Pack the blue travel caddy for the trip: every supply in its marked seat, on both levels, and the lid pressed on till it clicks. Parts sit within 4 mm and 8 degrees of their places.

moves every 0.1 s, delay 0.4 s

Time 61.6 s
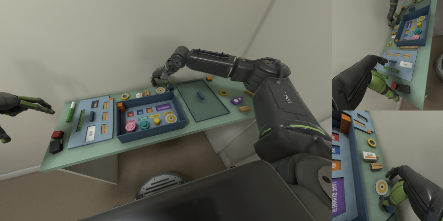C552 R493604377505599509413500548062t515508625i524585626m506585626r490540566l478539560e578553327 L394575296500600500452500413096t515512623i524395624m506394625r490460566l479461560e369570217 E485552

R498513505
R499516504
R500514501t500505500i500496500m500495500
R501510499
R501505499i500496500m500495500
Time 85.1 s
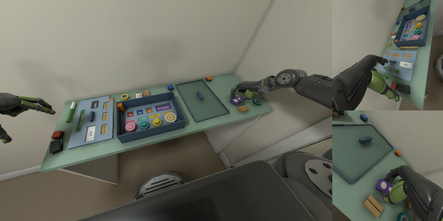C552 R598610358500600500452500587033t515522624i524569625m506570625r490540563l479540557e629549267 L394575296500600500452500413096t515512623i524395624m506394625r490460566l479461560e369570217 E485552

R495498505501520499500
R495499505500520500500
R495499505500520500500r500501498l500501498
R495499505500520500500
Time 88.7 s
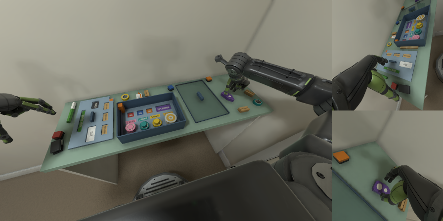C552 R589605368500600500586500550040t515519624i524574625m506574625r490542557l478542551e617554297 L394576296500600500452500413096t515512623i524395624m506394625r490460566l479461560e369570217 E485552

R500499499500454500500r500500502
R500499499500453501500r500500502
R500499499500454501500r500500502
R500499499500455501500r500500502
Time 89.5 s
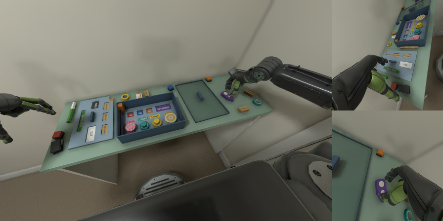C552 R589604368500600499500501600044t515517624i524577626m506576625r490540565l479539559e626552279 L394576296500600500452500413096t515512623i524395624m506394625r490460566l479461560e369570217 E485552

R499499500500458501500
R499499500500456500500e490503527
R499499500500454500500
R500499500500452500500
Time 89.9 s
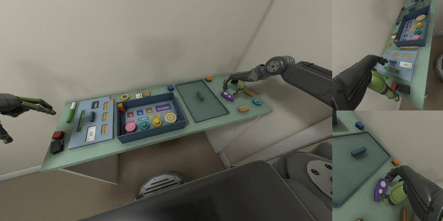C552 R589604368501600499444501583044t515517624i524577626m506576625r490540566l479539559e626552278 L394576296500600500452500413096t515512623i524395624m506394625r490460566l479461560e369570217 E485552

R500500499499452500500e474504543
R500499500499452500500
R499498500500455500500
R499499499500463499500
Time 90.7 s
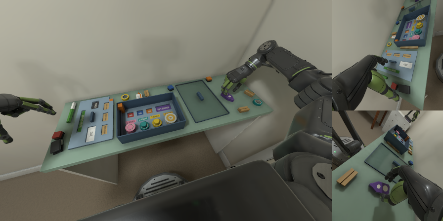C552 R589604368499600500404499472044t515517624i524577626m506576625r490540566l479539559e609555306 L394576296500600500452500413096t515512623i524395624m506394625r490460566l479461560e369570216 E485552

R502500497509500505500e516497483
R501500498508501504500
R500499499505501503500
R500499499503500502500
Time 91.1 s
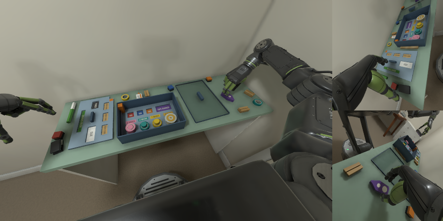C552 R589604368496600506414500449044t515517624i524577626m506576625r490540566l479539559e606555309 L394576296500600500452500413096t515512623i524395624m506394625r490460566l479461560e369570216 E485552

R500499499503500502500
hold
hold
hold
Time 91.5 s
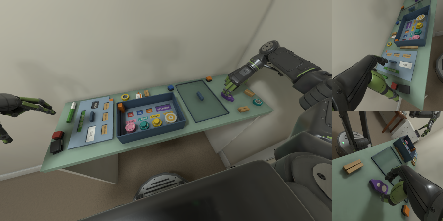C552 R589604368491598516414500450044t515517624i524577626m506576625r490540566l479539559e611554304 L394576296500600500452500413096t515512623i524395624m506394625r490460566l479461560e369570217 E485552

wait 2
R499505499500499500500
R498511499
R498514499
R499512500t500505500i500495500m500495500
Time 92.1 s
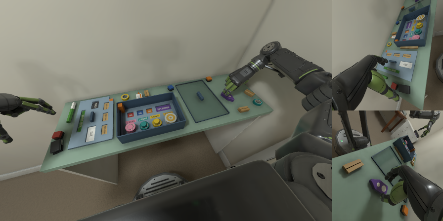C552 R589604368489598518414500450044t515517624i524577626m506576625r490540566l479539559e613555302 L394576296500600500452500413096t515512623i524395624m506394625r490460566l479461560e369570216 E485552

R499508500
R500504499i500495500m500495500
Rt500503500i500495500m500495500
Rt500498500i500494500m500499500
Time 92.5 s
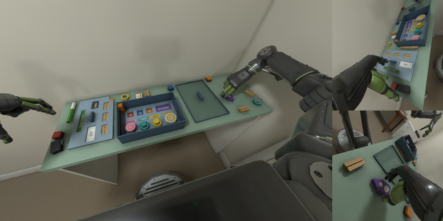C552 R588609368489598518414500449044t515517624i524577626m506576625r490540566l479539559e612556303 L394576296500600500452500413096t515512623i524395624m506394625r490460566l479461560e369570216 E485552

Rt500506499i500497499m500497499r500500499
Rt501515497i499495498m500495498r500500497l500501498
Rt502522495i499493498m500492497l501500497
Rr500500497l501501497
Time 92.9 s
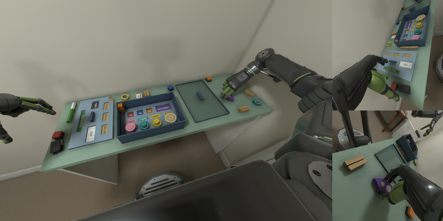C552 R588611368489598518414500449035t515520624i524571626m506571626r490540566l479539559e612557303 L394576296500600500452500413096t515512623i524395624m506394625r490460566l479461560e369570216 E485552

R499493499i499490498m499490497r500500497l501501497
R499484500r500500497
R499470500r500500497l500500498
R499456500r500501497l500500498
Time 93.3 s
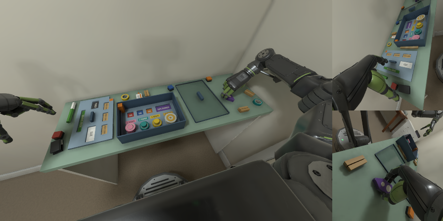C552 R588611368489598518414500449033t515522624i524570625m507570625r490540563l479539557e612557303 L394576296500600500452500413096t515512623i524395624m506394625r490460566l479461560e369570216 E485552

R491452497500496499500
R476457493500490499500r500501497l500501498
R463468491501485499500
R457480489501483498500e491493510
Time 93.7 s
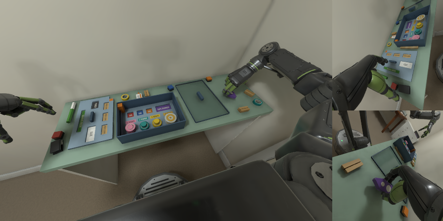C552 R588602368489598518414500449033t515522624i524570625m506570625r490540560l479540554e612555303 L394576296500600500452500413096t515512623i524395624m506394625r490460566l479461560e369570216 E485552

R455490488501482498500r500501499l500501499e490493510
R453495488501481499500
R454498488501481499500
R454499488501481499500r499501499
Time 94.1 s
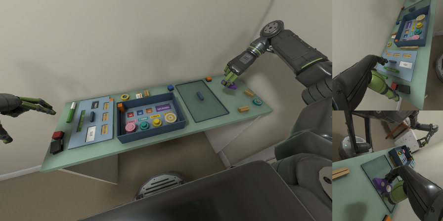C552 R579587366488598518421501438033t515522624i524570625m506570625r490541557l478541552e611551305 L394576296500600500452500413096t515512623i524395624m506394625r490460566l479461560e369570217 E485552

R454499488501481500500
R454499488502481500500
R454499488502481500500e476497517 L500499499
R455499488502482500500e473496519
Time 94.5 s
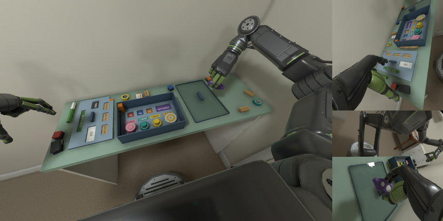C552 R560585361486598516441505419033t515522624i524570625m506570625r490542556l478542551e606549310 L394576296500600500452500413096t515512623i524395624m506394625r490460566l479461560e369570216 E485552

R455498488502482500500e469497519
R455499488502482500500e467497518
R455500488501481500500e464497517
R455498488502481501500
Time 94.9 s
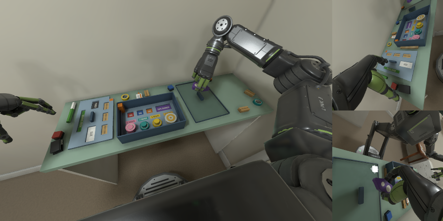C552 R537585355483598514470508405033t515522624i524570625m506570625r489542556l478542551e596549318 L394576296500600500452500413096t515512623i524395624m506394625r490460566l479461560e369570216 E485552

R455501488502481501500
R456506488502482501500e459494512
R462514490502485500500e465495508
R473523492502488500500e474502505
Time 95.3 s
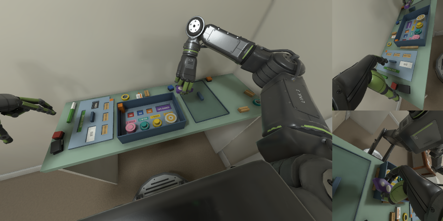C552 R520585351480597511493510401033t515522624i524570625m506570625r489542556l478542551e582548325 L394576296500600500452500413096t515512623i524395624m506394625r490460566l479461560e369570216 E485552

R484530495501492501500
R493533498
R498530499500499501500
R501526499
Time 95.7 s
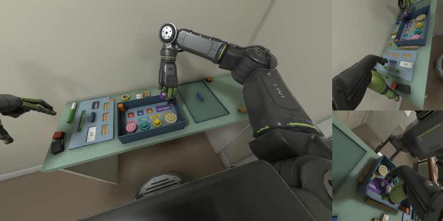C552 R501588347477597508519513403033t515522624i524570625m506570625r489542556l478542551e566547330 L394577296500600500452500413096t515512623i524395624m506394625r490460566l479461560e370570216 E485552

R501517499
R501509499
R501503499
hold
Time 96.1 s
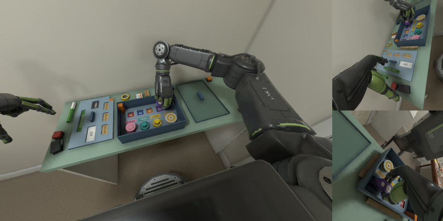C552 R496603345476597507526513404033t515522624i524570625m506570625r489542556l478542551e562552331 L394576296500600500452500413096t515512623i524395624m506394625r490460566l479461560e369570216 E485552

R501500500
hold
hold
hold
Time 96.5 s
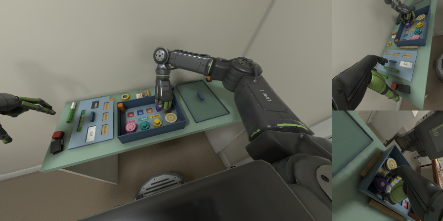C552 R496607345476597507526514404033t515522624i524570625m506570625r489542556l478542551e562555330 L394576296500600500452500413096t515512623i524395624m506394625r490460566l479461560e370570216 E485552

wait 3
R502499499
R503499499
hold
hold
R501499499
hold
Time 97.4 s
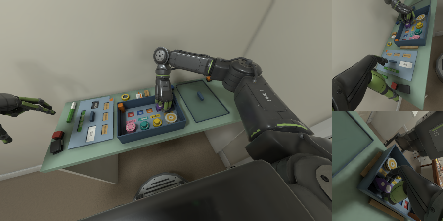C552 R496607345476597507526514404033t515522624i524570625m506570625r489542556l478542551e562555330 L394576296500600500452500413096t515512623i524395624m506394625r490460566l479461560e369570216 E485552

hold
R499498497
R496499495
R497502496
R500505498
R501504498
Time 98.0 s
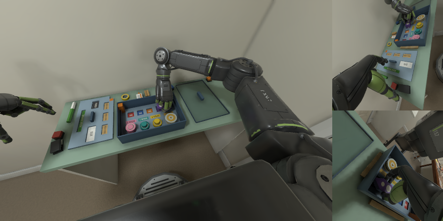C552 R497607345476597507526514404033t515522624i524570625m506570625r489542556l478542551e562555330 L394576296500600500452500413096t515512623i524395624m506394625r490460566l479461560e369570216 E485552

R500501497
hold
R501499499
R501500500
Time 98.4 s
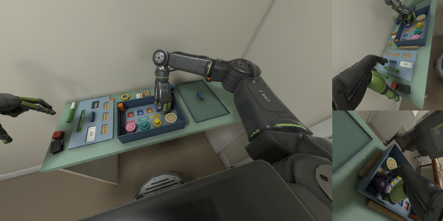C552 R495609344476597507526514404033t515522624i524570625m506570625r489542556l478542551e562556330 L394576296500600500452500413096t515512623i524395624m506394625r490460566l479461560e370570216 E485552

hold
hold
hold
hold
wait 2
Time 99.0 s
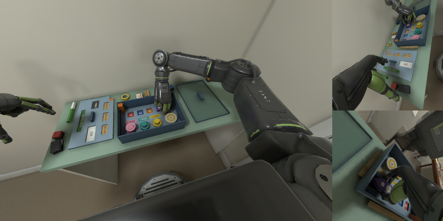C552 R495609344476597507526514404033t515522624i524569625m506570625r489542556l478542551e562556330 L394576296500600500452500413096t515512623i524395624m506394625r490460566l479461560e369570216 E485552

Rt500510498i499495499m500496499 L499499501501505501500t500489501i500515501m500512500
Rt500501500i500499500m500499500 L497499503501509502500
Rt500498500i500502500m500502500 L495499504501513504500t500487501i500513500m500512500
Rt500496500i500505500m500504500 L494498505501516504500t500488500i500510500m500512500
Rm500504500 L493498506502518504500t500487500i500512500m500512500
R501498499e501494500 L493499506502518504500t500488500i500512500m500512500
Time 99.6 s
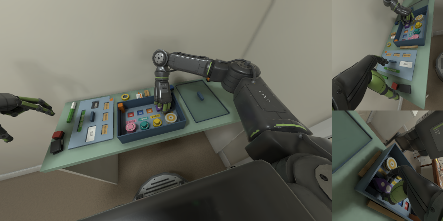C552 R495609344476597507526513404033t515521624i524569625m506570625r489542556l478542551e561556331 L393576296499600501447500415090t515506624i524404626m506400625r490460566l479461560e369570217 E485552

R501489499t501500500i500504501e501492500 L493499505502518505500t500489500i500511500m500512500
R501477499t500501500i500504500m500502500r500500501l500500501e500489500 L493499505502518504500t500490500i500505500m500510500e500496512
R501462499i500502500r500500503l501498503e499482500 L493499505503518504500t500498500i500504500m500505500e499492508
R502451500r500499504l501497504e497477500 L492502505503517504500t500497500m500503500e499493506
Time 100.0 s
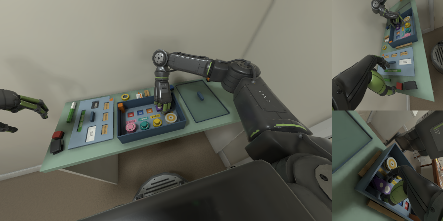C552 R495609344476597507526513404040t515517624i523571625m506574625r489542556l478542551e561556330 L390576299494600504429498430059t515491624i524419626m506415625r490460566l479461560e370571223 E485552

R501445500500501500500r500498507l500499504e496475499 L492509505503517503500t500499500i500502500e499495503
R502445499500502499500r500500504l500500503e495468498 L492517505503517503500t501489498i499506499m500506498r500499498l500500498
R506448498500507499500r500501503l500500503e503464495 L493527504504515503500t500497500i500502500m500502500r500500499l500500499
R510452496500512499500r500500502e510472494 L495536504503512502500i500499500m500499500
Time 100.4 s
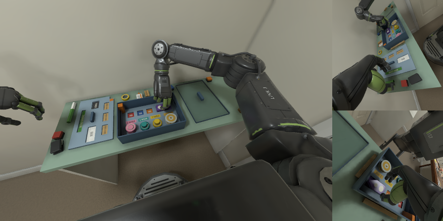C552 R495600343476597507526514404043t515518624i524576625m506575625r490542557l478541552e562551330 L387576301490599508414496448041t515482624i524426626m506426625r490460566l479461560e370570228 E485552

R513466495499516499500r500500502e516484494 L497541502502508502500t499504501r500500501l500500501
R515479495499518498500l501500501e519490494 L499540502501505501500
R516490495499519498500r500499501l501500501e522495494 L500533501501503501500t500501500i500499500
R515495494499519499500r500499501l501500501e523498494 L501523500
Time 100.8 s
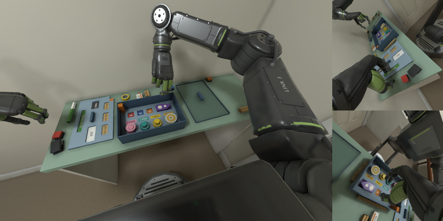C552 R497575343478597509519514403043t515518624i524576625m506576625r490542563l478540557e562538329 L383586304489598517404494473031t515476624i523431625m506430625r490460565l479461559e370570229 E485552

R515498494498520499500e525501493 L501513499
R515498495498520499500e523500493 L501505499500500500500
R515499495499519499500e522503493 L501501499
R515499495499519499500
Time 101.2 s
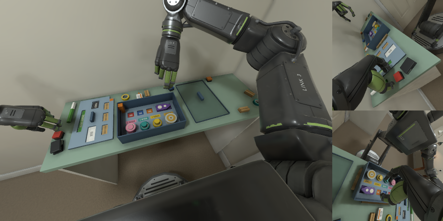C552 R503567341483598513493512401043t515518624i524576625m506576625r490541565l479539559e570533327 L382602305489598519402493479037t515479625i524428625m506427625r490460566l479461560e371575226 E485552

R515500495498519499500
R515499495498519499500
R515499495498519499500
R515499495498519500500
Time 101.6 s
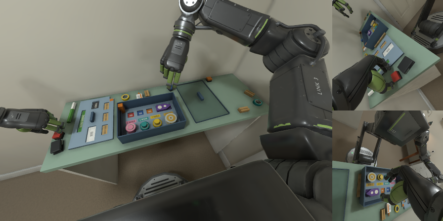C552 R509566339489598515465511407043t515518624i524576625m506576625r490540566l479539559e580533324 L382605305489598519402493480037t515479624i524428625m506427625r490460566l479461560e371576225 E485552

R515499495498519500500
R515499495498519500500
R515499495498519500500
R515499495498519500500e522501483
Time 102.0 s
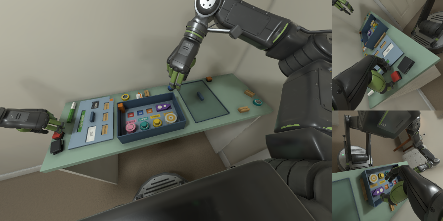C552 R515566338495599514440509420043t515518624i524576625m506576625r490540566l479539559e590534319 L382605305489598519402493480037t515479624i524428625m506427625r490460566l479461560e371576225 E485552

R515499495498520500500e521499482
R515499495499520500500
R515499495499519500500
R515499495498519501500
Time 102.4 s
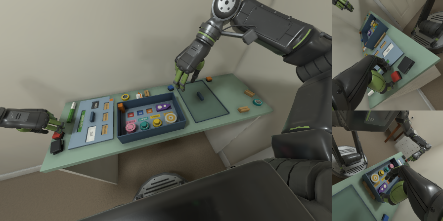C552 R520566336499599512422507437043t515518624i524576625m506576625r490540566l479539559e599536314 L382605305489598519402493480037t515479624i524428625m506427625r490460566l479461560e371576225 E485552

R515499495498519501500
R515499495498519501500
R515499495498519501500
R515499496499519501500
